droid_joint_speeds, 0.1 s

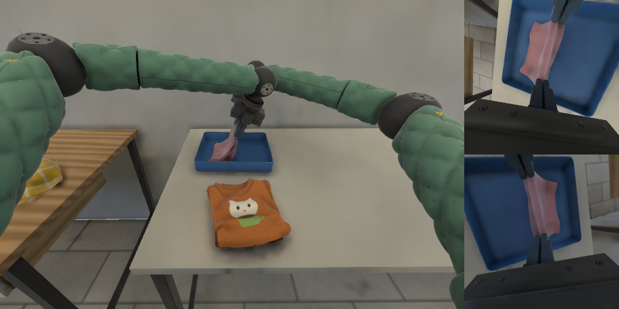R joints 98 27 -90 72 -63 89 -133, 913 -58 131, -19 34 -92, 4 94 34, 2. L joints 111 15 -104 93 94 -97 70, 793 -51 132, 20 33 -92, -4 -94 -34, 2. Torso joints 462. Base. Camera 155 -5 442, 85 -3 -53, -4 -100 0

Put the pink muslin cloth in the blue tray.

[-0.07, 0.09, 0.00, 0.04, -0.02, -0.02, -0.07, 1.00, -0.07, -0.13, -0.02, -0.08, -0.04, -0.01, 0.05, 1.00, 0.001, 0.000, 0.000, 0.00]
